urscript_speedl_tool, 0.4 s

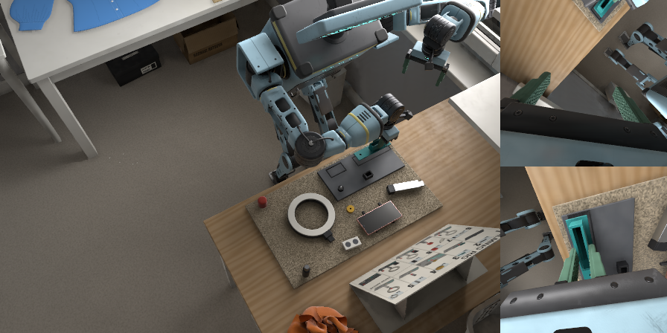R 400 1423 932, 0 100 0, 47 0 -88, 18. L 531 1226 1073, 0 100 0, -85 0 53, 110. Base. Camera 2267, -5 86 51, 100 5 0

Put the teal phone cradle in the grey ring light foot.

speedl(in_tool([0.002, 0.006, 0.021, 0.00, 0.00, 0.00]), a=5) # right
rq_move(255) # right
speedl(in_tool([0.000, 0.000, 0.000, 0.00, 0.00, 0.00]), a=5) # left
rq_move(0) # left
set_base([0.000, 0.000, 0.000])
